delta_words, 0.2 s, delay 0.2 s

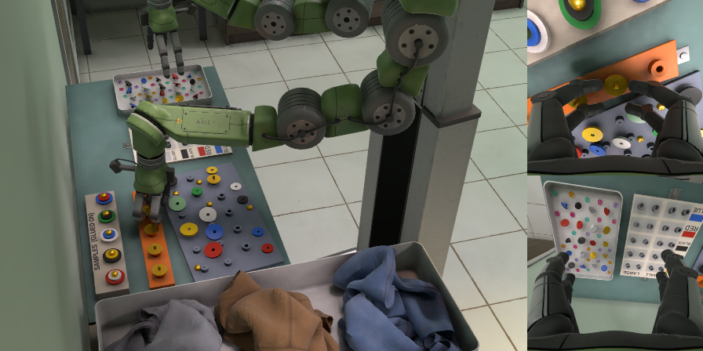R -248 1010 1659, 0 100 0, 38 0 -92, 126, tips 18 -74 147, 18 74 147, -18 74 147, -18 -74 147. L -243 1151 1230, -6 100 2, 15 -1 99, 31, tips 18 24 131, 18 -24 131, -18 -22 130, -18 22 130. Base. Camera 1174, 0 65 76, 100 0 0

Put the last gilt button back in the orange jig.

R right 0r500500500 L right 10 up 22 away 8 open 2t500500500i500500500m500497500r500502500 B500500500
